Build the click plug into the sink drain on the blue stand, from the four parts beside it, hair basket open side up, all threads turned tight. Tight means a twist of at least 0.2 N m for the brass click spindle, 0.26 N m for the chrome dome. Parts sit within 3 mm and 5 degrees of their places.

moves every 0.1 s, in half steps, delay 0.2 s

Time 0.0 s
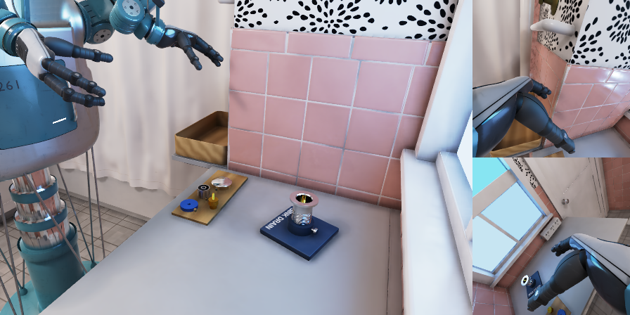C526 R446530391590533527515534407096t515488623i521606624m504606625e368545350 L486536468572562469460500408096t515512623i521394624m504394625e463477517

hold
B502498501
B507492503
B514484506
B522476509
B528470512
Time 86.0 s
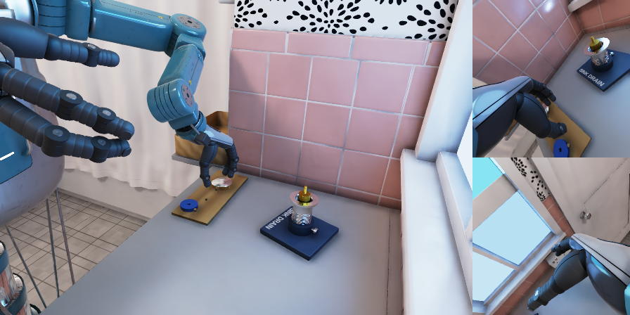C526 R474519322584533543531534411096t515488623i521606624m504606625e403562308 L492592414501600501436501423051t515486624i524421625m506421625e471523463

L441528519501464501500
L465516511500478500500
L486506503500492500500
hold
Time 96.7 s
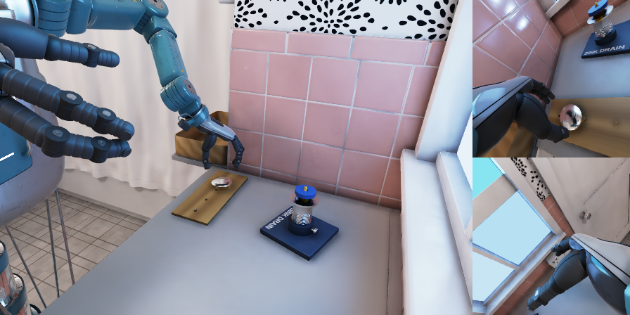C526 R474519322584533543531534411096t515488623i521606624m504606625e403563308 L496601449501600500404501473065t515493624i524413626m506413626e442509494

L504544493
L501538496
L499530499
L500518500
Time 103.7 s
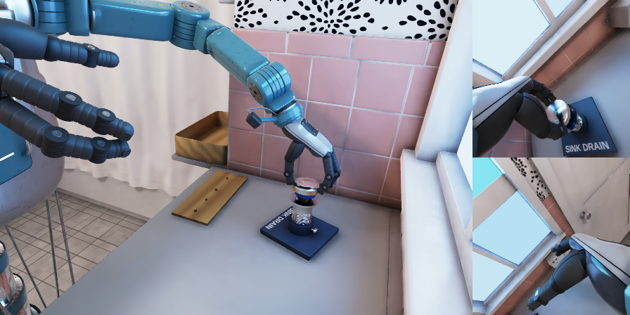C526 R474520322584533543531534411096t515488623i521606624m504606625e403563308 L542585398500600500410500544051t515489624i524423625m506423625e475514460

L501502501500566500500
L501500501500572500500e509544467
L501500501500580500500
L500502500499566501500
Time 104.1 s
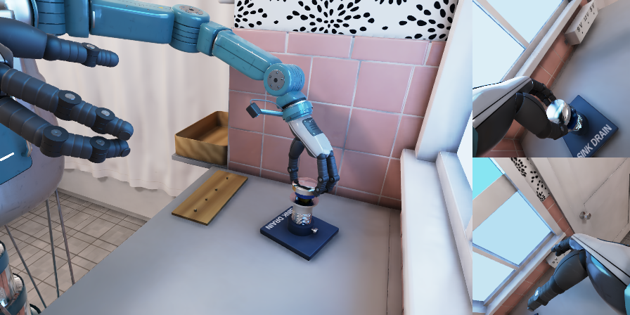C526 R474519322584533543531534411096t515488623i521606624m504606625e403563308 L542585398500600500441500581051t516489624i524422625m506423625e475516459

L500502500500534500500t497487498i499507499
hold
hold
Lt498490499i499505499m500504499
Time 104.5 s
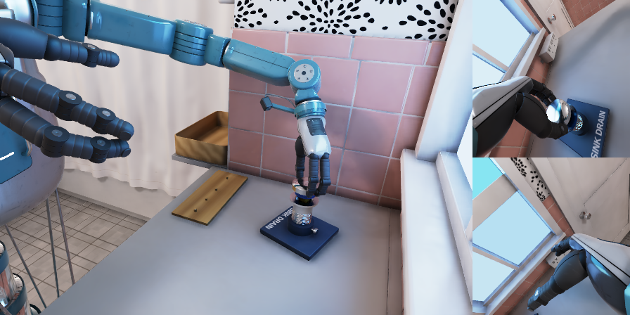C526 R474519322584533543531534411096t515488623i521606624m504606625e403563308 L542585398500600500480500598051t517488624i524422625m506423625e477522450

L503502503501492501500t500497500i500502500m500501500
L502502504501464501500t501500500i500499500m500499500
L502502504503434500500t501501500i500498500m500499500
L500500503500422500500t501502500i500498500m500498500
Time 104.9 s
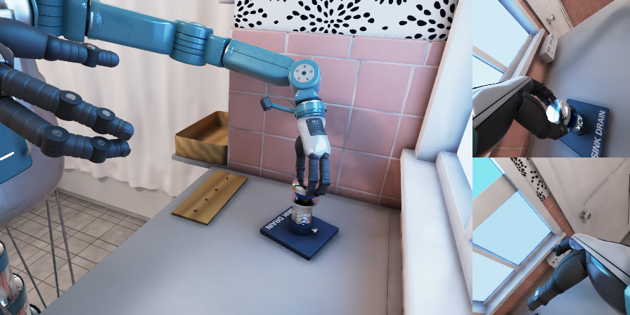C526 R474519322584533543531534411096t515488623i521606624m504606625e403563308 L542585398500600500479500598052t516489624i524422625m506422625e477522450

L499500499499426499500t500503500i500498500m500497500
L499500499497430500500t500503500e490492523
L499500499499428501500t500501500
L501500501500424500500t500499500i499498500m500498500
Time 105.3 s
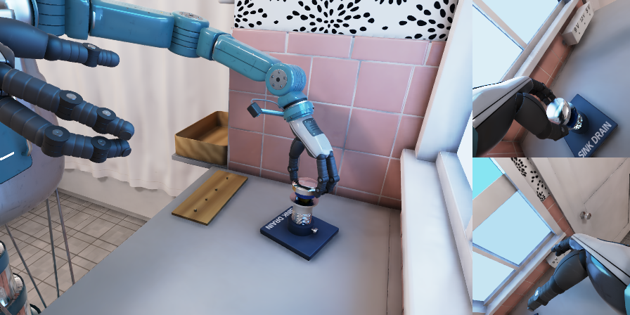C526 R474519322584533543531534411096t515488623i521606624m504606625e403563308 L543586399500600501434499576056t516491624i525419625m507420625e474518460

L503498500499422499500t499498500
L503498500499414499500
L501500501500404500500
L500500500501398499500
